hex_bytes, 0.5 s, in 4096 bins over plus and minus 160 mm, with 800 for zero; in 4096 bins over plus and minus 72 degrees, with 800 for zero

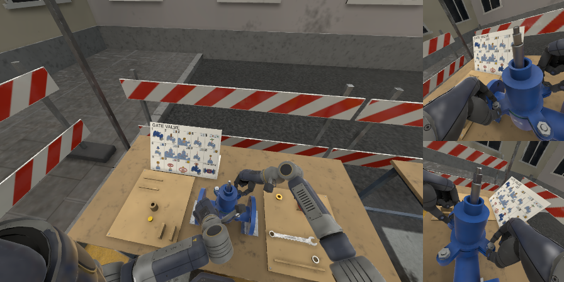R 123 654 350, -29 94 -20, -74 -9 66, 7, tips 15 31 124, 15 62 126, 6 44 74, -10 40 66, -21 39 60. L 5 653 266, 22 94 27, 60 9 -79, 6, tips 15 -32 125, 15 -62 127, 6 -44 74, -10 -40 66, -21 -40 59. Base. Camera 1565, 0 70 71, 100 0 0

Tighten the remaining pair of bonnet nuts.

80D80180076A7D79AEFFF85EA476888865BF65E8018007D88008007E08098017D77F37E87FF77F820967FFF8795666118A9A725D180280A7DA8008007D680A8007D4800800800
